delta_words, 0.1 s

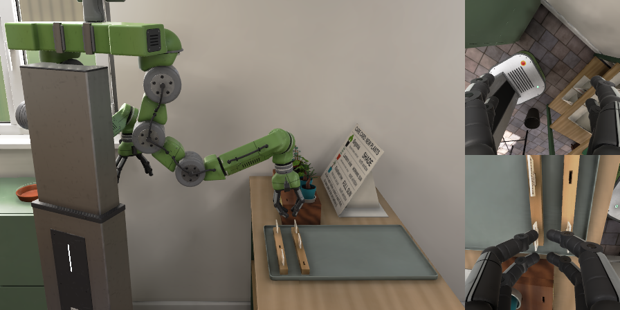R 191 692 1501, 15 99 1, -99 15 2, 10, tips 18 -13 146, 18 13 147, -18 13 146, -18 -12 146. L -413 680 1830, 0 100 0, 82 0 57, 126, tips 18 74 147, 18 -74 147, -18 -74 147, -18 74 147. Base. Camera 797, 0 31 95, 100 1 0

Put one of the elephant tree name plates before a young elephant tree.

R right 12 down 5 near 49 tipaway 0 open 1t500500500i500500500m500500500r500499500 L right 0 B500500500
